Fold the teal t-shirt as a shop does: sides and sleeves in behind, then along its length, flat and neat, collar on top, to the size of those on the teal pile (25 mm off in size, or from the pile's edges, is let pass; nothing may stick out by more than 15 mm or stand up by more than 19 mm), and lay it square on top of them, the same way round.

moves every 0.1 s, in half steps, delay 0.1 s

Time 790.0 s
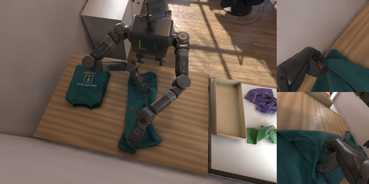C566 R505763379500600500569500428055t515512625i521582625m504582625r487582622l472584609e409717402 L491746276490598484555519581020t514471625i521436625m504436625r487435621l472434610e569705356

Ri500499501 L574466529511504492500
L574466529510504493500e565476504
L570468529511502494500
Rt501500500 L566472526511502494500
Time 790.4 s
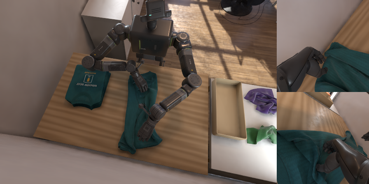C566 R505763379500600500569500428055t515512625i521581625m504582625r487582622l472584609e409717402 L507739282495599491558510581020t514471625i521436625m504436625r487435621l472434610e584701356

L558474524510502493500
L550478521508502494500
L538480516507502496500
Ri501500500 L523488510
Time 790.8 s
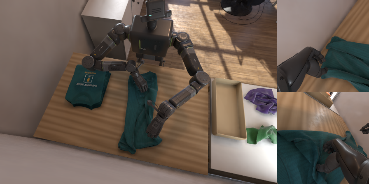C566 R505763379500600500569500428055t515512624i521581625m504582625r487582622l472584609e409717402 L520734288499600498559502581020t514471625i521436625m504436625r487435621l472434610e594698358

Rm501501501
hold
L498498501
Rm500501500
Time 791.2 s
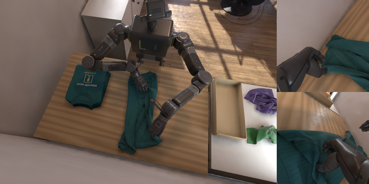C566 R505763379500600500569500428055t515512624i522581625m504582626r487582622l472584609e409717402 L523733289500600500559500581020t514471625i521436625m504436625r487435621l472434610e597697358

Ri500501500
Ri499501500
L498496501
hold
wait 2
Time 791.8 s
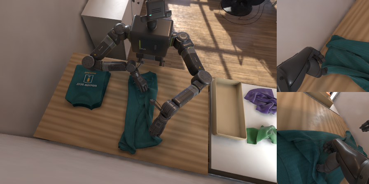C566 R505763379500600500569500428055t515512624i521582625m504582625r487582622l472584609e409717402 L522733288500600500559500581020t514471625i521436625m504436625r487435621l472434610e596697358

R499482503500502500500t500505500i500495500m500495500r500495500l500496500 L506496511500498500500t501505500i500494500m500494500r500495500l500494500
R495462503500504500500 L510494519500496500500t501510500i500490500m500490500r500490500l500490500
R492448502500506500500t500505500i500495500m500495500r500495500l500496500 L513490525500494500500t500509500
R490444498500506500500t500504500i500496500m500496500r500496500l500496500 L515488528500492500500
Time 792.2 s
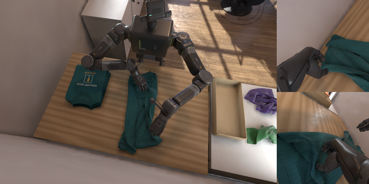C566 R504758379500600500568500426047t515516625i521578625m504578625r487578622l472580610e409715402 L524732291500600500558500582034t515477625i521429625m504428625r487428621l472426610e598697359

R485444497500510500500t501512498i500493499m500497499r500494500l500494500 L513490534500492500500
R481450494502516499500t500501500i500498500m500498500r500499500l500499500 L515490537500492500500e528490510
R474452489503522501500t500506499i500496500m500497500r500496500l500496500 L513492541502492499500
R467452484503526501500t499496501i500502501m500500501r500502500l500501500 L512490544
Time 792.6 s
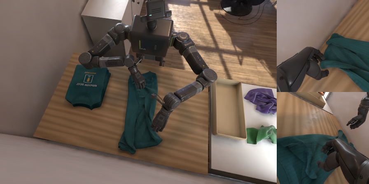C566 R501747378500600501560501420037t516522624i521573625m504574625r487574622l472576610e407708402 L527730298500600500553500585040t515481625i521426625m504426625r487425621l472424610e604696361

R458452477503528501500 L511492546504496498500
R453454471503528501500i500502500m500501500 L511492546
R445458464503530501500 L509492547504498498500
R441462461504528503500 L509492547504496498500
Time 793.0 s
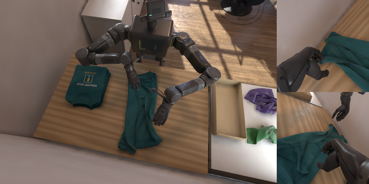C566 R491737372500600503542503409039t515520625i521574626m504574626r487575622l472577610e403701404 L529729307501600501550498587040t515481625i521426625m504426625r487425621l472424610e610695363

R435464455504528503500 L509492547504496498500
R432468452501528502500 L508494545504498498500
R431474451501526502500 L507496544504498498500e514490509
R431480451501524502500 L506496542504498498500
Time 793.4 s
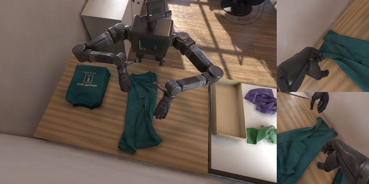C566 R477730362500600505522505403040t515519625i521574626m504574625r487575622l472577610e399697410 L531728317502600504548496588040t515481625i521426625m504426625r487425621l472424610e614695365

R434486451503522501500 L506496537
R437490454501520502500 L504498534502498499500
R442494458501518502500 L502496530502498499500
R453496466501514502500 L501496524502498499500
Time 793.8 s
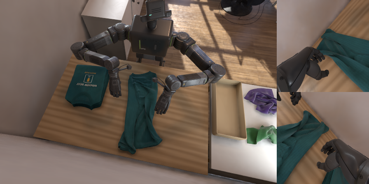C566 R463728351500600507506507400040t515519625i521574626m504574625r487575622l472577610e396696414 L533728325503600505546494588040t515481625i521426625m504426625r487425621l472424610e617693367

R473498483500508500500 L501498515
R491498496
hold
hold
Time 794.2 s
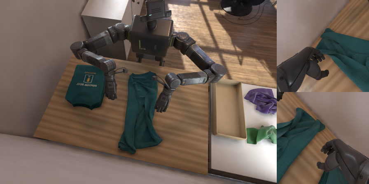C566 R458728348500600507501507400040t515519625i521574626m504574625r487575622l472577610e395696415 L533728327503600506546493589040t515481625i521426625m504426625r487425621l472424610e618693368

R501492502 L499492503
R501478502498500501500e503486501 L499478503e493506499
R502462504e506474503 L500462504e489504501
R502448504e509466504 L502450504e487496505
R500446504e509462504 L502446504e487486505
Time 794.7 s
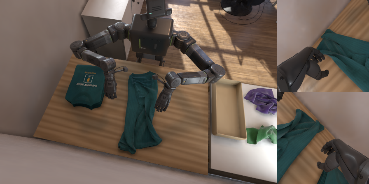C566 R458723348500600506501506400040t515519625i521574626m504574625r487575622l472577610e396693416 L533723327503600506546493589040t515481625i521426625m504426625r487425621l472424610e616693368

R501454502e507462505 L501452502e487482505
R500460500e507464505 L500460500e489480506
R500458500e507464505 L500460500e489478506
R501458502e506462506 L498458501e489478506
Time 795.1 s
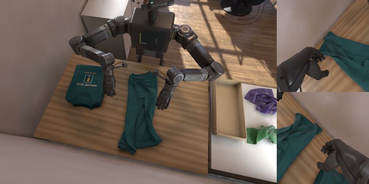C566 R458713348500600506501506400040t515519625i521574626m504574625r487575622l472577610e397684417 L533713327503600506546493589040t515481625i521426625m504426625r487425621l472424610e614690369

R501462502e505464504 L501460502e489480506
R501464502e506466503 L501462502e489482506
R501470502e505468504 L500472500e488488507
R500482500e504478503 L500484500e488500507
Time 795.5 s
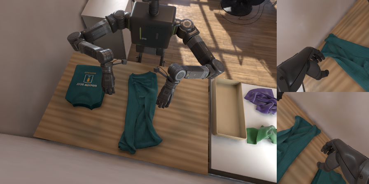C566 R458705348500600507501507400040t515519625i521574626m504574625r487575622l472577610e399677418 L533704327503600506546493589040t515481625i521426625m504426625r487425621l472424610e611685370

Le490508503
R501500502502500499500
hold
hold
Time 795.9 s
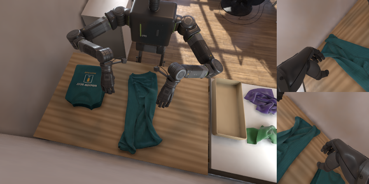C566 R458703347500600507501507400040t515519625i521574626m504574625r487575622l472577610e399674418 L533703327503600506546493589040t515481625i521426625m504426625r487425621l472424610e610686371

hold
B496500500
B483499500
B467499500
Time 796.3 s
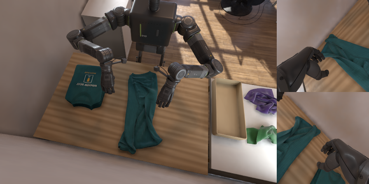C566 R458703348500600507502507400040t515519625i521574626m504574625r487575622l472577610e399674419 L533703327503600506546493589040t515481625i521426625m504426625r487425621l472424610e610686372

B456499501
B454498501
R501494506498500501500 B462498501
B476499500
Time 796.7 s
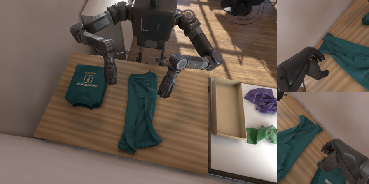C566 R461702366500600507502507400040t515519625i521574626m504574625r487575622l472577610e401674435 L536702345503600505546494589040t515481625i521426625m504426625r487425621l472424610e613685388

hold
R500508482
hold
hold
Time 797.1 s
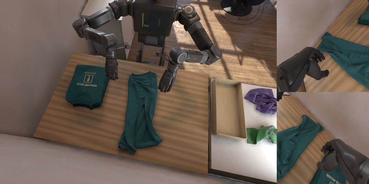C566 R462703369500600507502507400040t515519625i521574626m504574625r487575622l472577610e403674440 L536703349503600506546493589040t515481625i521426625m504426625r487425621l472424610e613686394

hold
hold
hold
hold
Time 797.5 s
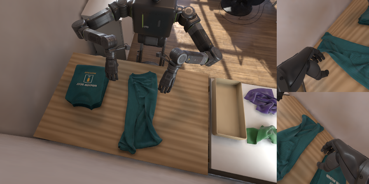C566 R462703371500600507502507400040t515519625i521574626m504574625r487575622l472577610e403674441 L537702350503600506546494589040t515481625i521426625m504426625r487425621l472424610e614686394

hold
hold
L516498496498502501500
L532498488498506501500
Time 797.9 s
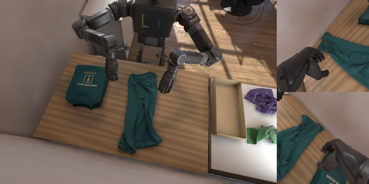C566 R462703370500600507502507400040t515519625i521574626m504574625r487575622l472577610e403674441 L537703349503600506546493589040t515481625i521426625m504426625r487425621l472424610e614686394

L542502478498508501500
L546504471498508501500
L550506467496508502500
L555506462496510502500
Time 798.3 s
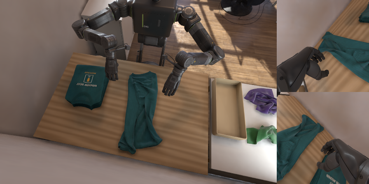C566 R462703370500600507502507400040t515519625i521574626m504574625r487575622l472577610e403674441 L545703345503600505550495586040t515481625i521426625m504426625r487425621l472424610e619686397

L557506458496512502500
L557506454497512504500
L556508452496512502500
L553510451496512502500
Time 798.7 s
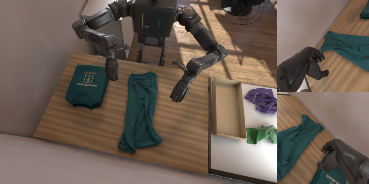C566 R462703370500600507502507400040t515519625i521574626m504574625r487575622l472577610e403674441 L558706334501600502558498581040t515481625i521426625m504426625r487425621l472424610e625687401

L551510451496512502500
L550512449496512502500
L543512448498512501500
L536512449500510500500
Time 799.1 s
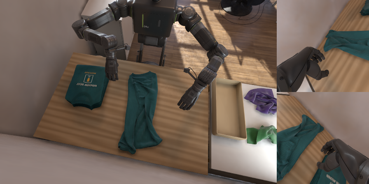C566 R462703370500600507502507400040t515519625i521574626m504574625r487575622l472577610e403674441 L568708324500600500565500576040t515481625i521426625m504426625r487425621l472424610e625687401

L531510452499510498500
L527510456497510499500
L523508463497508499500
L518506470500506500500
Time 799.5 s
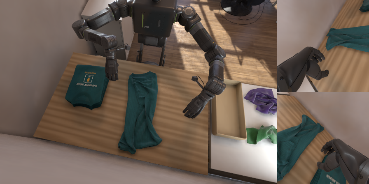C566 R462703370500600507502507400040t515519625i521574626m504574625r487575622l472577610e403674441 L575711313500600500571500571040t515481625i521426625m504426625r487425621l472424610e619686397

L511502483
L503500496
hold
hold
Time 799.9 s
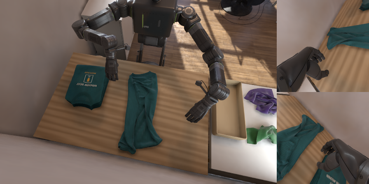C566 R462703370500600507502507400040t515519625i521574626m504574625r487575622l472577610e403674441 L578713308500600501572500569040t515481625i521426625m504426625r487425621l472424610e616684395

hold
R502500504
R507502505502500495500
R517504507503502489500
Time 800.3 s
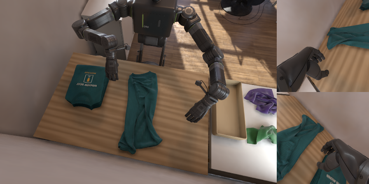C566 R462703370500600507502507400040t515519625i521574626m504574625r487575622l472577610e403674441 L578713308500600501572500569040t515481625i521426625m504426625r487425621l472424610e616685395

R525506509507504483500e500500500
R534508514508504477500e500498500
R543510518510506472500e500502500
R552512522514508467500e503506496
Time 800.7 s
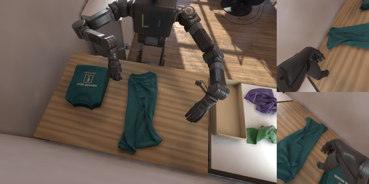C566 R469705372515598512500512401040t515519625i521574626m504574625r487575622l472577610e403674441 L578713308500600501572500569040t515481625i521426625m504426625r487425621l472424610e616684395

R559508525520512460500e500506500
R565504529524514456500e500508500
R570500533528516451500e502508499
R573496536535520447500e500510500
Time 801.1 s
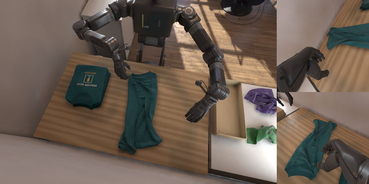C566 R484706378545586524497528404040t515519625i521574626m504574625r487575622l472577610e403675440 L578713308500600500572500569040t515481625i521426625m504426625r487425621l472424610e616685395

R573488536541526444500e502508499
R575480535548530441500e499512503
R574472533556532439500e499514503
R567464528563534439500e502512499
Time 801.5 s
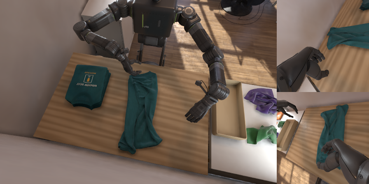C566 R502702386580549534498559419040t515519625i521574626m504574625r487575622l472577610e403677440 L578713308500600501572500569040t515481625i521426625m504426625r487425621l472424610e616685395

R559460518572538439500e502512499
R552454509580542437500e499514503
R541454496589544437500e501512502
R530458484597544440500e502512499
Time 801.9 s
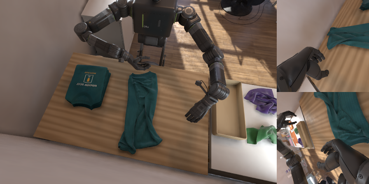C566 R516690387598484512519593468040t515519625i521574626m504574625r487575622l472577610e404680440 L578713308500600501572500569040t515481625i521426625m504426625r487425621l472424610e616684395

R520464469606546439500e504512498
R512474458611546441500e506510494
R503484451612546443500e506510494
R500496448613544445500e509510491
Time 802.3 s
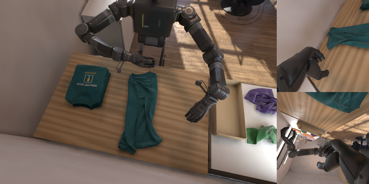C566 R518683376577458452559576529040t515519625i521574626m504574625r487575622l472577610e405682439 L578713308500600501572500569040t515481625i521426625m504426625r487425621l472424610e616685395

R497506447613544445500e512500485
R498516449612542447500
R499522455606542448500
R502526465603542450500
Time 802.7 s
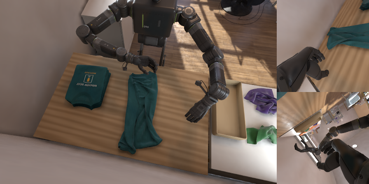C566 R517687364547488413588520544040t515519625i521574626m504574625r487575622l472577610e407681437 L578713308500600501572500569040t515481625i521426625m504426625r487425621l472424610e616685395

R503530476601542451500e522480473
R505530484595542452500e524474472
R505530493589544455500e526476473
R505534502586548457500e528474472
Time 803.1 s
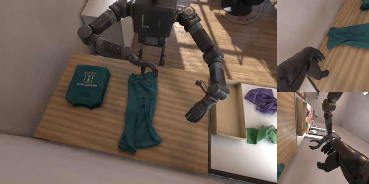C566 R517696358523542412593465508040t515519625i521574626m504574625r487575622l472577610e411678431 L578713308500600500572500569040t515481625i521426625m504426625r487425621l472424610e616685395

R504534507580552460500e528472472
R500534513575554462500e531472472
R498534522571554467500e530468475
R493532526564556471500e531468477
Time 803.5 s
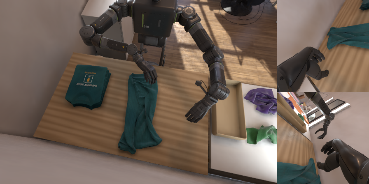C566 R518707362513585448567454442040t515519625i521574626m504574625r487575622l472577610e419671424 L578713308500600501572500569040t515481625i521426625m504426625r487425621l472424610e616685395

R489530531558558476500e532468479
R486528533551560480500e526468481
R482526534545560483500e529472482
R478524536539560488500e526472484
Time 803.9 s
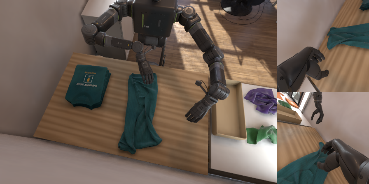C566 R515713368512596476532473409040t515519625i521574626m504574625r487575622l472577610e423666421 L578713308500600501572500569040t515481625i521426625m504426625r487425621l472424610e616684395

R474518536533558494500e527470486
R473514535528556497500e529472487
R470510534522554499500e526474489
R469506532517550502500e524476490
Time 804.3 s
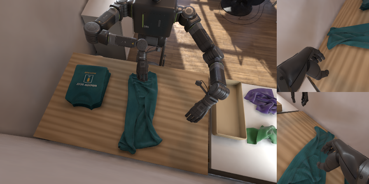C566 R509718377511599495485497401040t515519625i521574626m504574625r487575622l472577610e430659417 L578713308500600500572500569040t515481625i521426625m504426625r487425621l472424610e616684395

R469504532514546504500e523478492
R470500529509544504500e521480493
R472498528506538506500e520482494
R473496526504534507500e518484495
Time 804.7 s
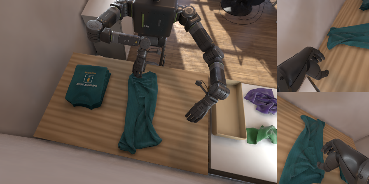C566 R503719383507600500456503410040t515519625i521574626m504574625r487575622l472577610e433655416 L578713308500600500572500569040t515481625i521426625m504426625r487425621l472424610e616684395

R477494521502528508500e518486495
R480492517502524508500e516486496
R482496517501520506500
R486494512500514504500
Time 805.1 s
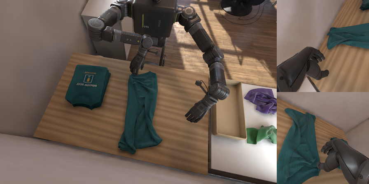C566 R499718387502600500439502421040t515519625i521574626m504574625r487575622l472577610e436652415 L578713308500600501572500569040t515481625i521426625m504426625r487425621l472424610e616684395

R491496509499510503500
R494496506
hold
hold
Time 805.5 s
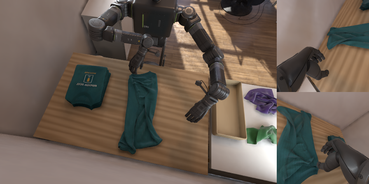C566 R497717388500600500434500425040t515519625i521574626m504574625r487575622l472577610e437652415 L578713308500600501572500569040t515481625i521426625m504426625r487425621l472424610e616684395

hold
hold
hold
R497498504
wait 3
R508504507500504500500t500503500i500499500m500499500r500497500l500497500e520484496
R519510510500506500500t501509498i500496499m500498499e536476492
R527512513500508500500t500503500i500499500m500499500e541490487
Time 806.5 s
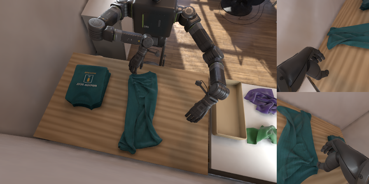C566 R497718389500600500433500425039t515520625i521574626m504574625r487575622l472576610e438650415 L578713308500600501572500569040t515481625i521426625m504426625r487425621l472424610e616684395

R529514516500508500500t500507499i500496500m500498500e540502486
R531518515500510500500t499497501i500500501e543510484
R532520517500510500500t500497500e545518483
R534524518500510500500i500501500
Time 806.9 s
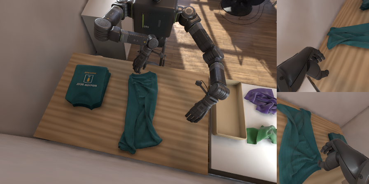C566 R505722391500600500428500431031t515525624i521571626m504572625r487572622l472574610e450651411 L578713308500600501572500569040t515481625i521426625m504426625r487425621l472424610e616685395

R536526517500512500500
R537530519500514500500
R537530519500514500500e547542486
R537532519500514500500e545562487
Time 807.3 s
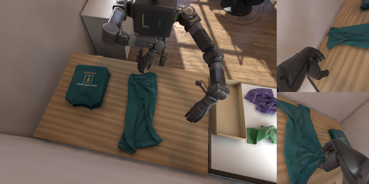C566 R513728395500600500422500438034t515522624i521571626m504571625r487572622l472574610e460658408 L578713308500600501572500569040t515481625i521426625m504426625r487425621l472424610e616684395

R534534518500512500500e540570490
R533538519500512500500e537574494
R532538517499514498500e536572499
R529538516499514498500e533566503
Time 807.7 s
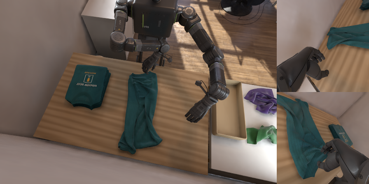C566 R520735398499600501417500444034t515522624i521571626m504571625r487572622l472574610e466669406 L578713308500600501572500569040t515481625i521426625m504426625r487425621l472424610e616685395

R528538515500514500500
R525538514500512500500
R521538514498508501500
R517538511497506499500
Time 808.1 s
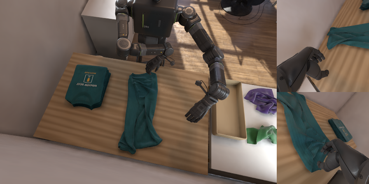C566 R527744401500600501412500453034t515522624i521571626m504571625r487572622l472574610e474681407 L578713308500600501572500569040t515481625i521426625m504426625r487425621l472424610e616685395

R515536512499506498500e523536508
R513534511500506500500e519538510
R511532508500506500500e516534509
R510528506e514528509
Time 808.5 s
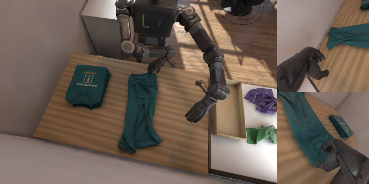C566 R531753403499600500409499458034t515522624i521571626m504571625r487572622l472574610e479690409 L578713308500600501572500569040t515481625i521426625m504426625r487425621l472424610e616684395

R508522507500504500500e511524508
R503512505
hold
hold
